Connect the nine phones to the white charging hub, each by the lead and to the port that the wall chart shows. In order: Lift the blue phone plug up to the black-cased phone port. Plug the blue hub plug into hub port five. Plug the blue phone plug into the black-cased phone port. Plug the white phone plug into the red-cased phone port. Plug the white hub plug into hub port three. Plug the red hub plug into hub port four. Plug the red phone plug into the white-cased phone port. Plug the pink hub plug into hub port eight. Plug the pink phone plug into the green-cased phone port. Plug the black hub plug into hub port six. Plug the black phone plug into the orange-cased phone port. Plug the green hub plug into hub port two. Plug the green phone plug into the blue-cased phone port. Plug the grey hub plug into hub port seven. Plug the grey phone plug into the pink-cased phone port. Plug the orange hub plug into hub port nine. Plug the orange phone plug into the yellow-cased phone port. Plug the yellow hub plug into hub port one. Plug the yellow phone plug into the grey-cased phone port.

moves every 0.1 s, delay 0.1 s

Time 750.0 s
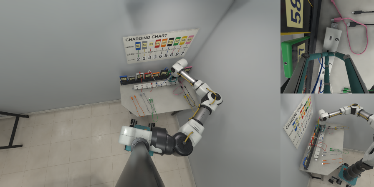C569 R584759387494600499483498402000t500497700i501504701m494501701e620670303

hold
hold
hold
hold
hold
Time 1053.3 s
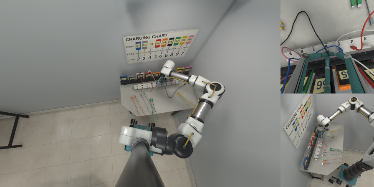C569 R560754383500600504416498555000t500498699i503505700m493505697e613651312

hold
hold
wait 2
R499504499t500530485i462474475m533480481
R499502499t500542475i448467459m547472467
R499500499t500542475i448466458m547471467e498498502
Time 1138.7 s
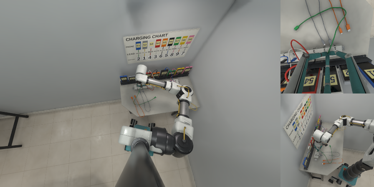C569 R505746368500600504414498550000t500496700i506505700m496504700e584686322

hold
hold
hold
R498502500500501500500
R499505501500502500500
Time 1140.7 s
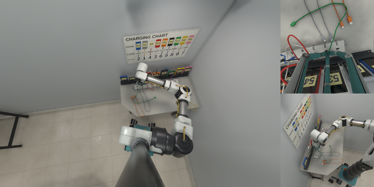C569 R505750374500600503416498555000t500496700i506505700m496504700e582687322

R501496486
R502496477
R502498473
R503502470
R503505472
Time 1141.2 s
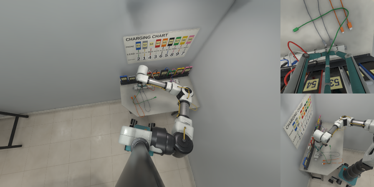C569 R506749366500600504416498555000t500496700i506505700m496504700e585688321

R502508482
R500509495
R497508507
R496504514
R496502517
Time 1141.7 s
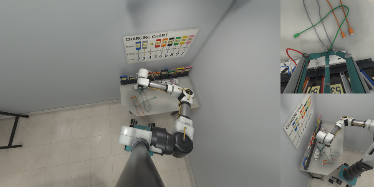C569 R506752363500600504416498555000t500496700i506504700m496503700e588691319

R497502517
R498502514
R498501511
R499500507
R499498505
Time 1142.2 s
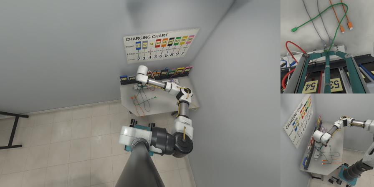C569 R505751369500600504416498555000t500496700i506504700m496504700e585689321

R499498505
R499498505
R499499507
R498499507
R497499507i482489492
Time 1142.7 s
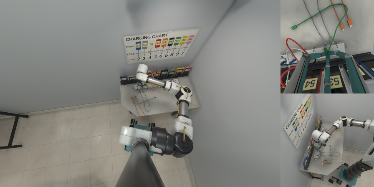C569 R505750371500600503416498555000t500496700i506504700m497504700e583689321

R497499506
hold
hold
hold
hold
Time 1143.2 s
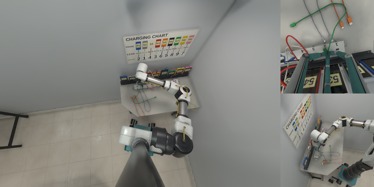C569 R505750373500600503416498555000t500496700i506504700m497504700e582688322

hold
R498499501
R498499502
R497499503
R496499504
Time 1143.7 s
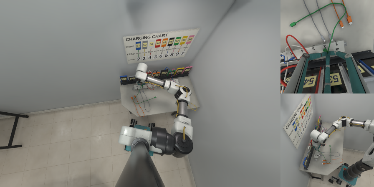C569 R505750374500600503416498555000t500496700i506504700m497504700e581688322

R496499504
R496499504
R496499504
R496499504
R497499503
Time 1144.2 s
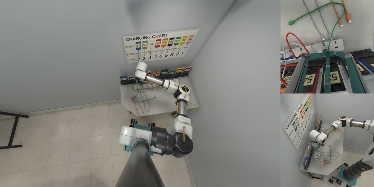C569 R503750376500600503416498555000t500496700i506504700m497504700e579687323

R497499503
hold
hold
hold
hold
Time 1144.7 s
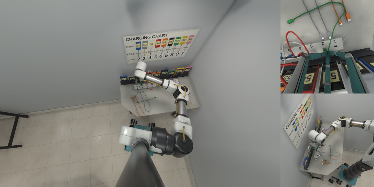C569 R503750377500600503416498555000t500496700i506504700m497504700e579687323

hold
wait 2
R499498500
hold
hold
R499499499
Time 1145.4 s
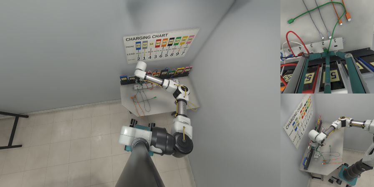C569 R503750377500600503416498555000t500496700i506504700m497504700e579687323

hold
Rt500516493i481488491m518488491
R500500499t500518493i479487490m520487490
R501500498
R502500497t500518492
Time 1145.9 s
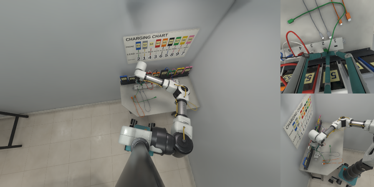C569 R503750377500600503416498555000t500496700i506504700m497504700e579687323

R502499496
R502499497
R502500497i479487490
R502500497
R502501497
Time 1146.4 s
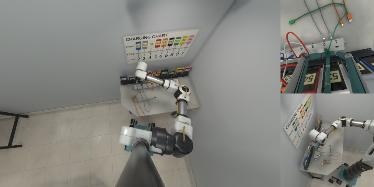C569 R505750376500600503416498555000t500497700i506504700m497504700e580687323

R503501498
R503501498
R503501498
R503502498
R502502498
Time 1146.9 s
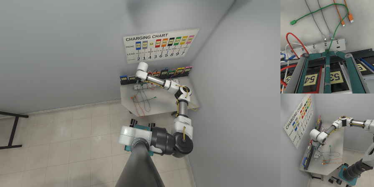C569 R506750375500600504416498555000t500497700i506504700m497504700e582688322

R502503498
hold
hold
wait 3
R498502499t500520492i476485489m522485488
R498503499t500521491i474484487m524484487
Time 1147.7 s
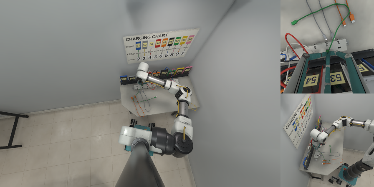C569 R507751375500600504416498555000t500497700i506504700m497504700e583688322

hold
R498504498
hold
R499504498
R499504499
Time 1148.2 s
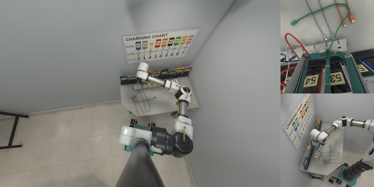C569 R507751375500600504416498555000t500497700i506504700m497504700e583688322

R499505499
R498505499
R497505498
R498505497
R499505498
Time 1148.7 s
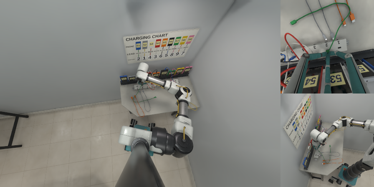C569 R507751376500600504416498555000t500497700i506504700m497504700e583688322

R500505498
R499505499
hold
hold
hold
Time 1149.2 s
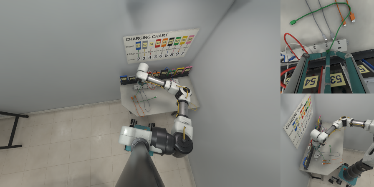C569 R507752376500600504416498555000t500497700i505504700m497504700e583689322

hold
hold
hold
hold
hold
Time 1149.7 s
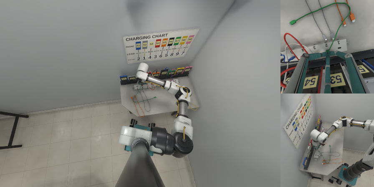C569 R507752376500600504416498555000t500497700i506504700m497504700e583689322

Rm524483487
hold
R499504498t500522490i473484486m525482486
Rt500523490i472484486
R499505497i472483486
Rm526482485
R499506497
hold
R500506498
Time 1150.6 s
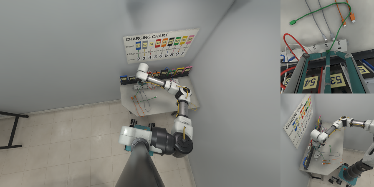C569 R507752375500600504416498555000t500497700i506504700m498504700e583689322

R500506498
R499507499
R498507498
hold
R499506498e501499500
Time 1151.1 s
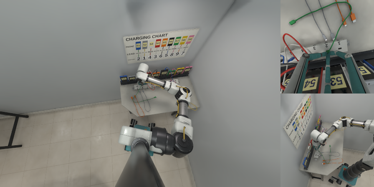C569 R507753375500600504416498555000t500497700i506504700m498504700e583689322

hold
R500507499
hold
hold
hold
hold
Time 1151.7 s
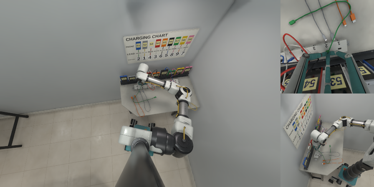C569 R507753376500600504416498555000t500497700i506504699m498504699e583689322

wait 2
R499504498t500534483i459476475m538475475
R499501498t500544474i447469461m550468461
R499498498t500545473i446469460m551468460
R499497499t500544474i447469461m550468460
Rt500531483i460476474m537475474
Rt500505495i487492492m509492492
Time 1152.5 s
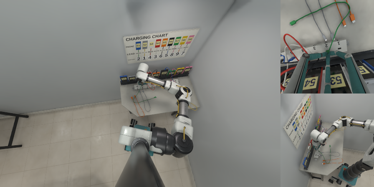C569 R507752375500600503416498555000t500497699i506504699m498504699e583688322

Rt500486500i508505500m487504500
Rt500484501i512507501m484507501
Rt500484502i512508502m482508503
Rt500494501i506504501m493504501
R499499499t500500501i501500500m499500500
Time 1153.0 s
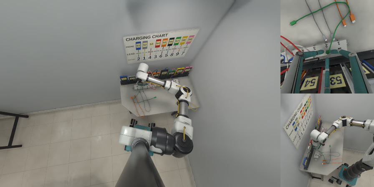C569 R507752375500600503416498555029t500479700i518510700m482510700e583688322

R499498499t500502499i497498499m503499499
R499495499t500509497i489493496m511494497
R499490500t500513495i483490494m517491494
R499484500t500509497i489494496m511493496
R499479499t500502500i496498499m503498500
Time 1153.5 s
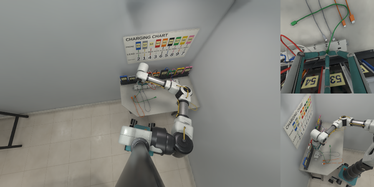C569 R507751374500600503416498555002t500490696i506504696m495503695e583688322

R499473497t500496503i503502502m495503503
R500471494t500494504i507504504m492505504
R500471493t500496502i505503503m494504503
R499475494t500499500i502501501m498502501e505482504
R499483496t500501500e504483504
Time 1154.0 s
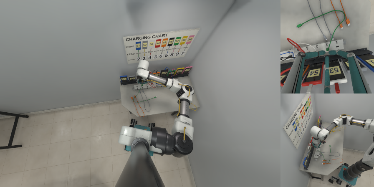C569 R507740373500600504416498555015t500485699i511506699m488507699e584683323

hold
hold
Ri499500500m500499500
hold
R499499498
R499498493i501500500
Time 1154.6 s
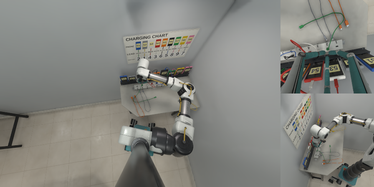C569 R507737372500600503416498555013t500486699i510506699m488506699e585679324

R499497484500501499500t500499500i502501500m499501500e508492499
R498496471500502499500t500498500i503502500m498502500e515488497
R498495459500504500500e518490495
R500496449500509500500e520497492
R505497446501515500500e524491491
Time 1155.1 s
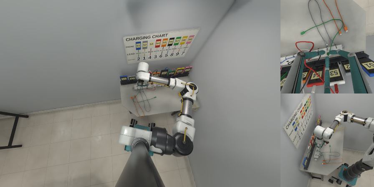C569 R507736360500600504419498558018t500485699i513508699m487508699e591676322

R512500444502523499500e526492489
R519502446503529498500e528494487
R527507452503534498500e529492485
R533511463504536497500e529494484
R540516479505538496500e528499482
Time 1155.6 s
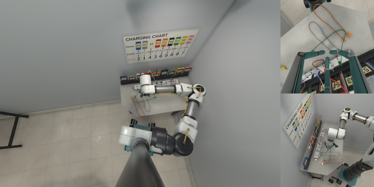C569 R515737341504600508445496584019t500484699i513508699m486508699e600674319

R544520491505538494500
R546524502504536495500
R543527508503532497500
R538530513501526501500
R531530515499520504500
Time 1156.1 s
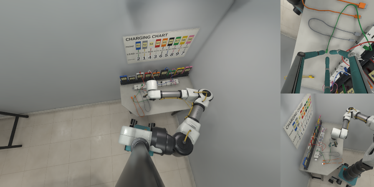C569 R536748339514599508498492600019t500484699i513508699m486508699e613677308

R523526514498514505500
R514519511498509504500
R507510506
hold
hold
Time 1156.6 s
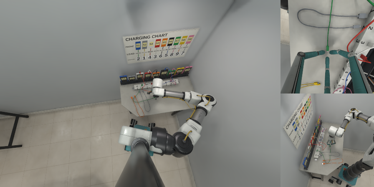C569 R542756343510599504512495599019t500484699i513508699m486508699e617681303

hold
hold
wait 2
R498507500500500501500
R497516500
R497525499
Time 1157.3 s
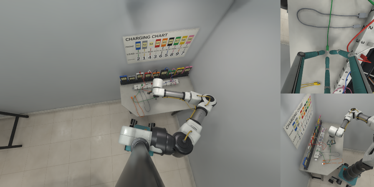C569 R542757344510599504512495599019t500484699i513508699m486508699e617682302

R497527499500501500500e499511496
R497522498
R498515499
R498509499
R499506500
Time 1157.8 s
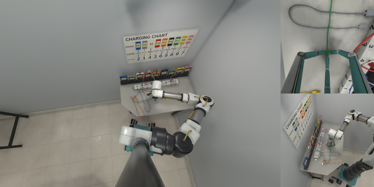C569 R541767344510599503513495599019t500484699i513508699m486508699e616686301

hold
Rm500500501
Rm501499501
Rt500505500i497498500m499501500
Rm499501500
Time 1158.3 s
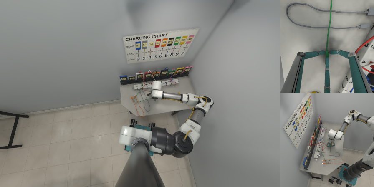C569 R541768344510599504513495599019t500485699i513508699m485508699e616686301

Rt500501500i497498500
Rt500501500i499499500m502499500
Rt500506498i494496498m508495498
Rt500510497i489493496m513493496
Rm512493496
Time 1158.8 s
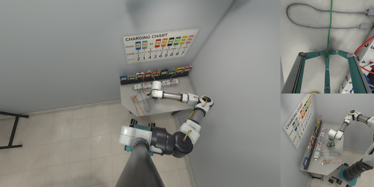C569 R541768344510599504513495599014t500489699i510507699m486508699e616687301

Rt500509497i489493496
R498498499t500509497
R498495499
R499487499
R499479499
R499476499
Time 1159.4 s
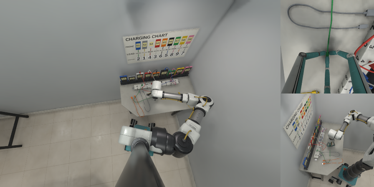C569 R541765344510599504513495599011t500489699i510507699m489507698e616685301

hold
hold
hold
R499498499
R499498499
R498495498501498499500
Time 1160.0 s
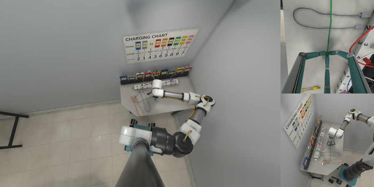C569 R541761344509599504513495599011t500489699i510507699m489507698e617684302

R497490496502495498500t500508497i491493496m507496497
R495480493503490495500m507496498
R492469489505484492500t500507498i492494497
R488462487505479491500e493478515
R482459488504476492500m506496498
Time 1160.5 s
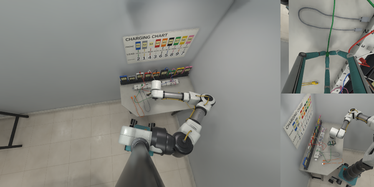C569 R540754342515598510500490600011t500489699i510507699m489507699e615679305

R476459491501473495500
R468459495498471499500
R462461498496469502500
R458462499496468503500
R456467499497469502500
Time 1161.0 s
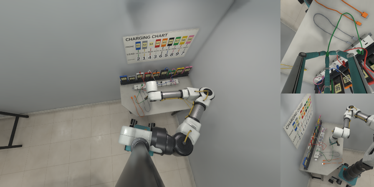C569 R530738340514598516463490592011t500489699i510507699m488507699e610671312

R454474500498472502500
R452482500498475501500
R450487500499478501500
R448490500500479501500
R446491500500478501500
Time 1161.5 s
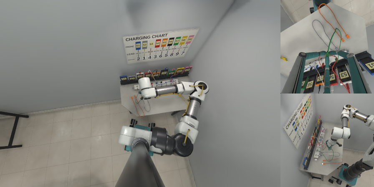C569 R510728340505599516429492570011t500489699i510507699m488507699e597665321

R445492502500479500500e460493518
R445493506501480500500e459493516
R448497512501484500500e458493514
R452500520501488501500
R457504526500493501500
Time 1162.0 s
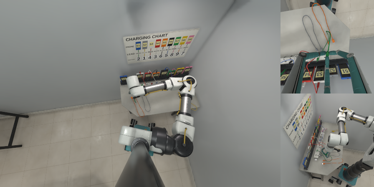C569 R487725342499598517411491545011t500489699i510507699m488507699e579662329

R459505529500495501500
R461506530500496500500
R463506531501496500500
R469506532501497500500
R477506533t500506498i493494497m507497497
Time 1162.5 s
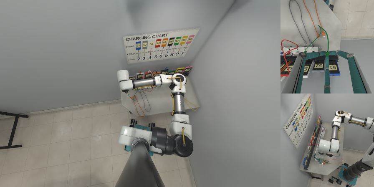C569 R468727355498599516407492537011t500489699i510507699m488507699e560662333

R485505532501499501500
R489504530
R491504528
R491504527
R491504524
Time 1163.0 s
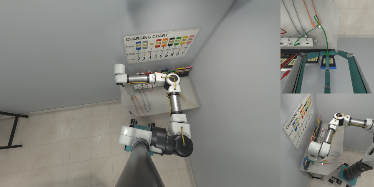C569 R463729368497599517407491535011t500489699i510507699m489507698e554662333

R493502519
R495501512
hold
hold
hold
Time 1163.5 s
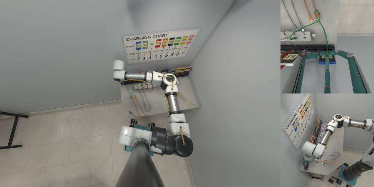C569 R461731376497599517407491535011t500489699i510507699m489507698e550663333

Rm505496498
hold
R499499501
R499500505i493495497
R498500510500500499500t500505498m505497498
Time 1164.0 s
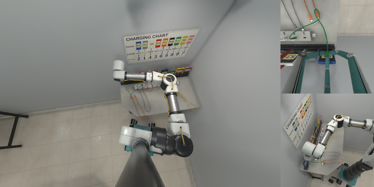C569 R461731376497598517407491535011t500489699i510507699m489507698e550663333

R498500513
R497499513501500499500t500505499i494495498m504497499
R498496510502500500500
R498493506504500500500i494496498
R499491504506500501500
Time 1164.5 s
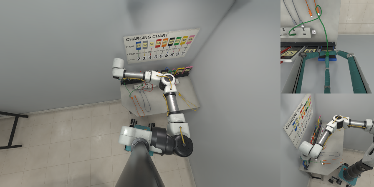C569 R460731381498598518407491535012t500489699i510507699m489507699e547662332

R499491503508500501500
R499492503510500502500e510495501
R499493502512500502500t500503499i497495498m498501500
R499494502513500502500
R499496502514500502500
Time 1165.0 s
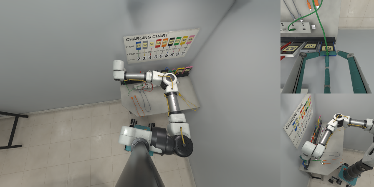C569 R460728384496596529407485534009t500489699i510508699m492504697e550661333

R499497503516500502500
R498498502517500502500
R499499499518500503500
R499500497517500503500
R499501496512499502500
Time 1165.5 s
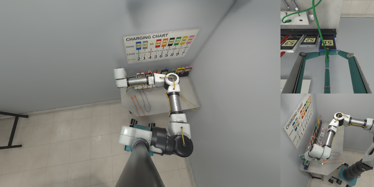C569 R459726386493586551408475529010t500489699i510508699m491505697e555662333

hold
R499499499502500500500
hold
hold
hold
